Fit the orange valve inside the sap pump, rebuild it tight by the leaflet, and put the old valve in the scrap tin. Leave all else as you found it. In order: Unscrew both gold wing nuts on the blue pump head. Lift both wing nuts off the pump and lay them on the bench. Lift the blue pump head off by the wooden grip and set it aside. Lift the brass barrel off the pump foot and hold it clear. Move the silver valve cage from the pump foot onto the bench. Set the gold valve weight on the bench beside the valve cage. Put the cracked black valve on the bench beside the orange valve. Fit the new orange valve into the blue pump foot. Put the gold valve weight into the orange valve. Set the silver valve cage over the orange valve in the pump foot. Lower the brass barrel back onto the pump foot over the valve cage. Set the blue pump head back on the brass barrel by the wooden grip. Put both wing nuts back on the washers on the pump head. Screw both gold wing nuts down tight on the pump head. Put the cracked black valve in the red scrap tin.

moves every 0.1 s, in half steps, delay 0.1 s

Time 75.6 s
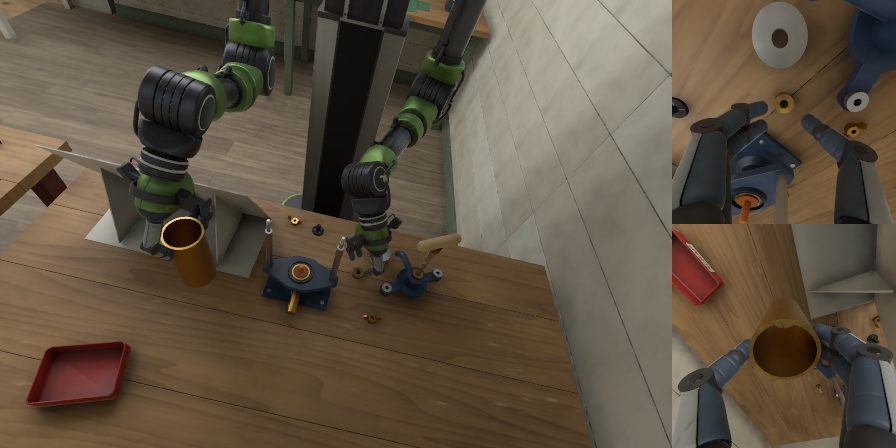C552 R451624331500600500539500592061t500460645i512538646m488539647e467597429 L542671353500600500552500415036t500528646i512474647m488474647e577604442

L503534498
L503546498
L503548501
L501540502
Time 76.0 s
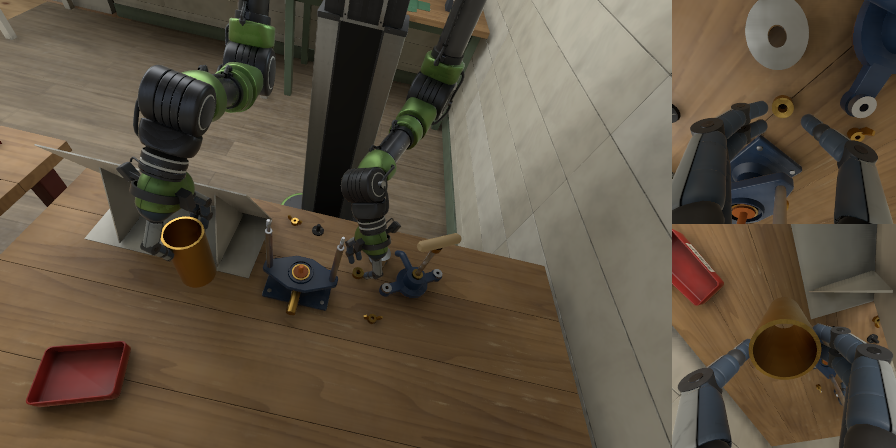C552 R451624331500600500539500592061t500460645i512538646m488539647e467597429 L542675353500600500552500415036t500528646i512474647m488474647e577604441

L501532502
L501518502
L501508502
L501502502
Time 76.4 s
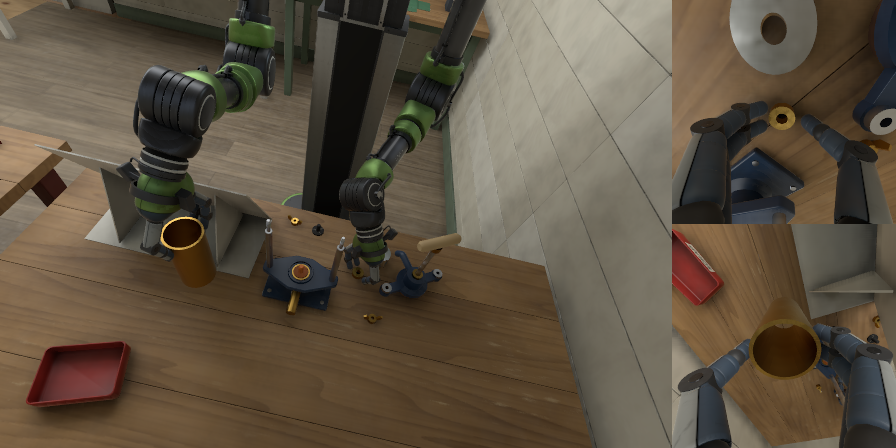C552 R451624331500600500539500592061t500460645i512538646m488539647e467597429 L542681353500600500552500415036t500528646i512474647m488474647e576604440

hold
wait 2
Lt500495500i500505500m500505500
hold
Lt500495500i500505500m500505500
